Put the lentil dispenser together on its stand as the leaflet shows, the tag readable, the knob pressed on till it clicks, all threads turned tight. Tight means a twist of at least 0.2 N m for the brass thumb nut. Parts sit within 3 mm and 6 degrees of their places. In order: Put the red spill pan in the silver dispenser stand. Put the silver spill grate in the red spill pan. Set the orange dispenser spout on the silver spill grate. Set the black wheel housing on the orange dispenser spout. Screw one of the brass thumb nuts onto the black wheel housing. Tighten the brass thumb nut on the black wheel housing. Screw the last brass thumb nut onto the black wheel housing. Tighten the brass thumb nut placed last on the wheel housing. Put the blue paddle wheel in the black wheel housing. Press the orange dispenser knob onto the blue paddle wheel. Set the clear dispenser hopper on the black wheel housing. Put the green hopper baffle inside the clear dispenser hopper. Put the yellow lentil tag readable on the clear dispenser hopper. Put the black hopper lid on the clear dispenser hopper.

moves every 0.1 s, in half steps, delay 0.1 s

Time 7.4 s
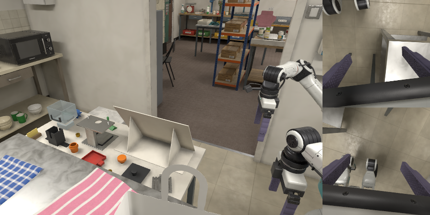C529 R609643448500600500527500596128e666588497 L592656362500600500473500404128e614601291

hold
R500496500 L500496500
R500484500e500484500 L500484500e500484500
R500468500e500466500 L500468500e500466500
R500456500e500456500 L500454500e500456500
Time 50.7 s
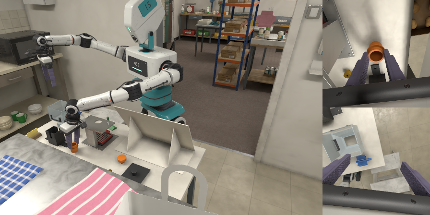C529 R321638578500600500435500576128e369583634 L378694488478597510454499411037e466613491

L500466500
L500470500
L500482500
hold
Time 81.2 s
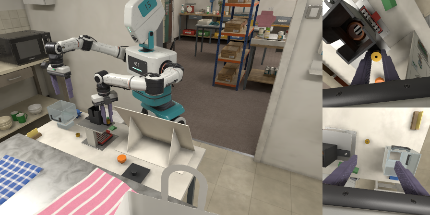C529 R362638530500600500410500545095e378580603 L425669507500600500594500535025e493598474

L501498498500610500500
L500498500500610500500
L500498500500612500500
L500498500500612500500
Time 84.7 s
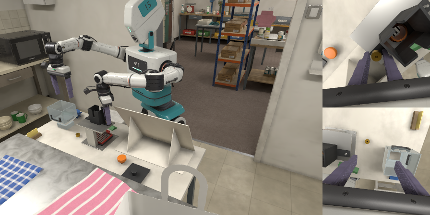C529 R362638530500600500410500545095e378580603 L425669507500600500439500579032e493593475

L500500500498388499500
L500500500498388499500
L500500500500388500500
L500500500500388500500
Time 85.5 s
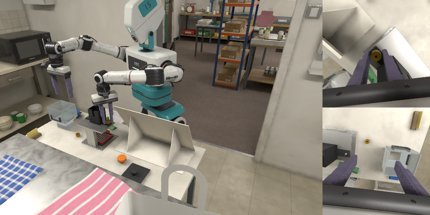C529 R362638531500600500410500545095e378580603 L425668507500600500415500448030e493588476

L500500500500500500500
hold
L500502500500508500492
L500502500500548500500
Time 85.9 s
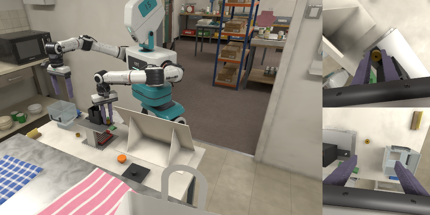C529 R362638531500600500410500545095e378580603 L425668507500600500413500450025e493589476

L500500500500590500500
L500500500500608500500e499510497
L500500500500610500500
L500500500500612500500
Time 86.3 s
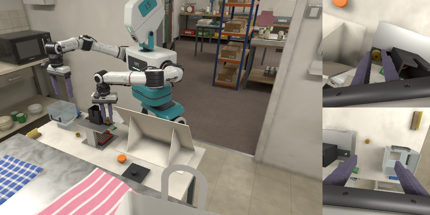C529 R362638530500600500410500545095e378580603 L425668507500600500403500522025e493591475

L500500500500612500500
L500500500500612500500e501508498
L500500500500612500500
L500500500500612500500
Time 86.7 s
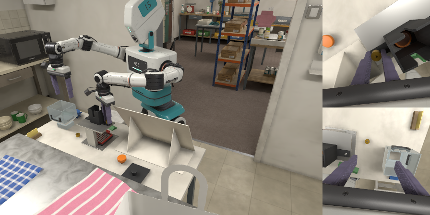C529 R362638531500600500410500545095e378580603 L425668507500600500453500588025e493594475

L500500500500612500500
L500500500500612500500e501506498
L500500500500612500500
L500500500500612500500
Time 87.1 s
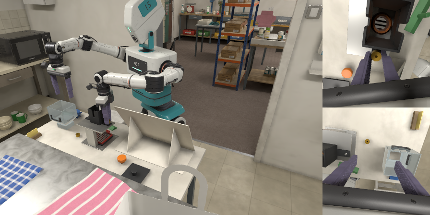C529 R362638530500600500410500545095e378580603 L425669507500600500535500594025e493596474

L500500500500612500500
L500500500500612500500
L500500500500612500500e501506498
L500500500500612500500
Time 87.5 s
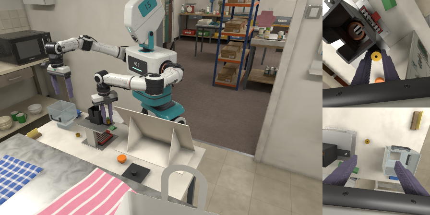C529 R362638530500600500410500545095e378580603 L425669507500600500594500535025e493598474

L500500500500612500500
L500500500500610500500
L500500500500610500500e500502500
L500500500500612500500
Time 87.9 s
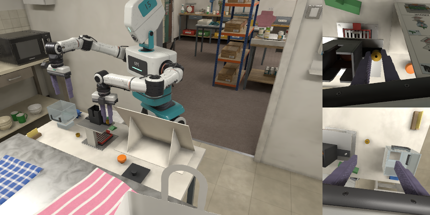C529 R362638531500600500410500545095e378580603 L425669507500600500588500453025e493599474

L500500500500612500500
L500500500500612500500
L500500500500604500510
L500500500500566500507
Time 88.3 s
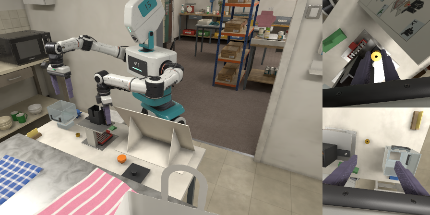C529 R362638531500600500410500545095e378580603 L425669507500600500519500402025e493601473

hold
hold
L500500500500492500500
L500500500500452500500e499490502
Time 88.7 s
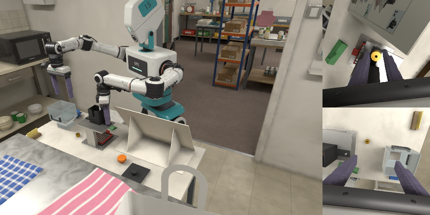C529 R362638530500600500410500545095e378580603 L425669507500600500517500401032e493602473

L500500500500410500500
L500498500500392500500
L500500500501388498500
L500500500500388500500
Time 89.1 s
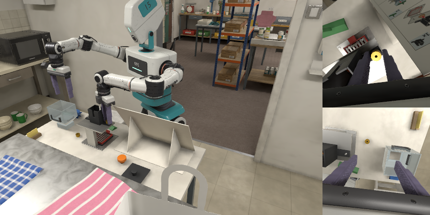C529 R362638531500600500410500545095e378580603 L425668507500600500580500440032e493600474

L500500500500388500500e502488501
L500500500500388500500
L500500500500388500500
L500500500500388500500
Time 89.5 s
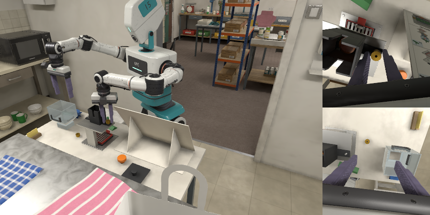C529 R362638530500600500410500545095e378580603 L426669507500600500598500521032e493598474

L500500500500390500500
L500500500500390500500e502488501
L498500499500388500500
L500500500500388500500
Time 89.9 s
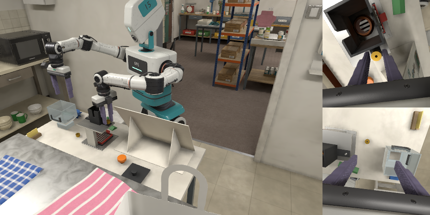C529 R362638530500600500410500545095e378580603 L425668507500600500549500587032e493596474

L500500500500388500500
L500500500500388500500e501486503
L500500500500388500500
L500500500498388499500
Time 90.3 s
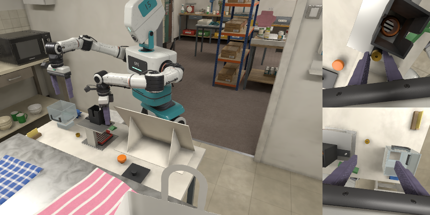C529 R362638531500600500410500545095e378580603 L425669507500600500467500594032e493594474

L500500500500388500500
L500500500500388500500
L500500500500388500500
L500500500498390499500e498482505
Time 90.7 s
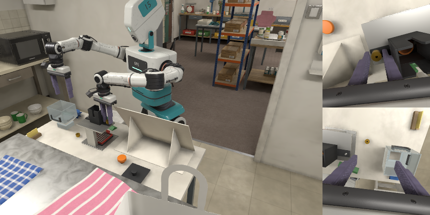C529 R362638530500600500410500545095e378580603 L425669507500600500407500537032e493592475

L500500500498390499500
L500498500500388500500
L502500501500396500486
L500500500500436500500
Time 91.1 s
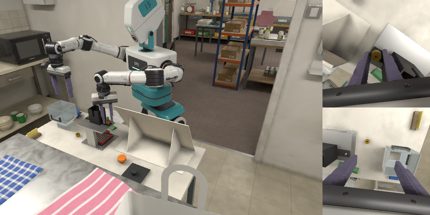C529 R362638530500600500410500545095e378580603 L426669507500600500410500457032e493589476

L500500500500478500500
L500500500500496500500
hold
hold
L500500500500500500493
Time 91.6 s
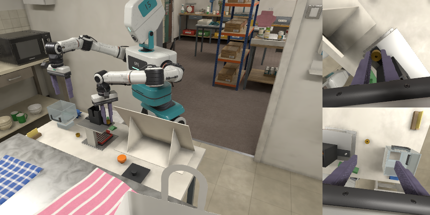C529 R362638530500600500410500545095e378580603 L425669507500600500415500448024e493589476

L500500500500500500504
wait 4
L500500500500548500500
L500500500500596500500e501506498
L500500500500610500500
L500500500500610500500
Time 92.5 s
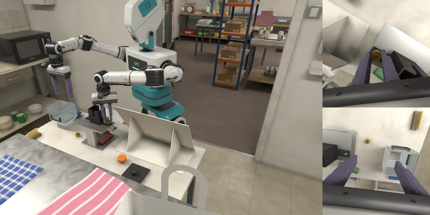C529 R362638531500600500410500545095e378580603 L425669507500600500400500501024e493590476

L500500500500612500500
L500500500500612500500
L500500500500612500500
L500500500500612500500e501506498
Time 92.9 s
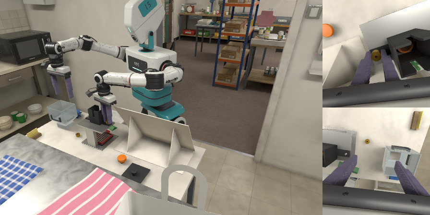C529 R362638530500600500410500545095e378580603 L425669507500600500444500583024e493594475

L500500500500612500500
L500500500500612500500
L500500500500612500500
L500500500500612500500
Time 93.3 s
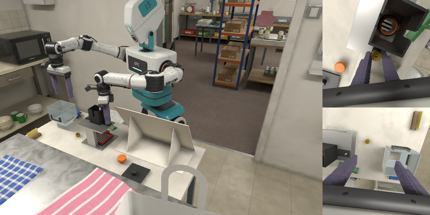C529 R362638530500600500410500545095e378580603 L425669507500600500515500599024e493596474

L500500500500612500500e501506498
L500500500500612500500
L500500500500612500500
L500498500500612500500
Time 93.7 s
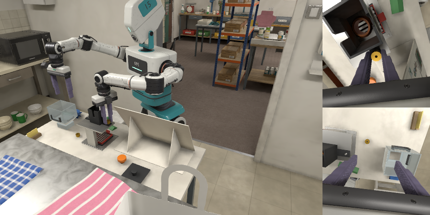C529 R362638530500600500410500545095e378580603 L425669507500600500584500554024e493598474

L500498500500612500500
L500498500500612500500e500502500
L500498500500612500500
L500498500500612500500
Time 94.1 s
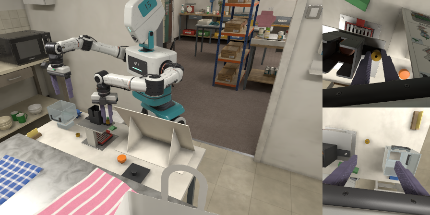C529 R362638531500600500410500545095e378580603 L425669507500600500596500472024e493599474

L500498500500612500500
L500498500500612500500
L500498500500610500500e500502500
L500498500500604500510
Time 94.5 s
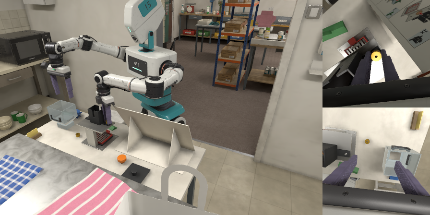C529 R362638530500600500410500545095e378580603 L425669507500600500543500410024e493601473

L500498500500566500507
hold
hold
L500500500500492500500
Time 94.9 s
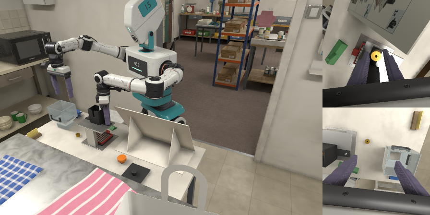C529 R362638531500600500410500545095e378580603 L425668507500600500515500401031e493601473

L500502500500452500500
L500500500500410500500
L500500500500392500500e499488502
L500500500500390500500
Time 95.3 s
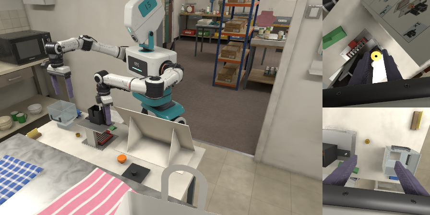C529 R362638530500600500410500545095e378580603 L425668507500600500566500424031e493600474

L500500500500388500500
L500500500500388500500
L500500500500388500500
L500500500502388501500e502490501
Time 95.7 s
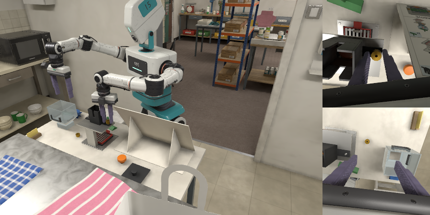C529 R362638530500600500410500545095e378580603 L425668507500600499600500500031e493599474

L500500500502388501500
L500500500500388500500
L500500500500388500500
L500500500500388500500
